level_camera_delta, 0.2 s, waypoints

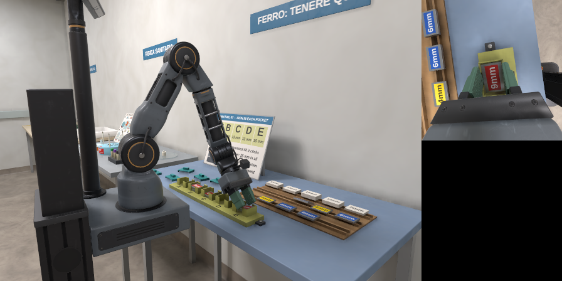R 107 350 844, 39 77 -50, -79 0 -62, 39. Base. Camera 395, 0 17 99, 100 2 0

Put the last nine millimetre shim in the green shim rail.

R500502499500500500489 B500500500
